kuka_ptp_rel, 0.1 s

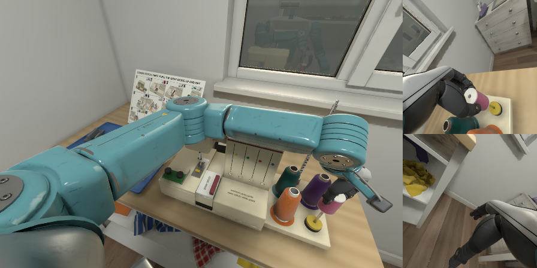R joints -23 38 1 114 20 -43 20, 341 -361 678, 0 0 -100, 100 0 0, 96, tips 15 -12 123, 21 106 124, 4 106 125. L joints 91 18 -81 97 53 -76 56, 540 -17 972, 0 0 -100, -91 42 0, 29, tips 15 -24 124, 24 -68 125, 6 -68 125. Torso joints 271. Base. Head 43 37. Camera 146 59 1341, 59 54 -60, 68 -74 0

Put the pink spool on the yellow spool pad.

L: PTP_REL {A1 -0.07, A2 -0.01, A3 -0.04, A4 -0.01, A5 -0.08, A6 0.05, A7 0.02}
L: GRIP(14.8)
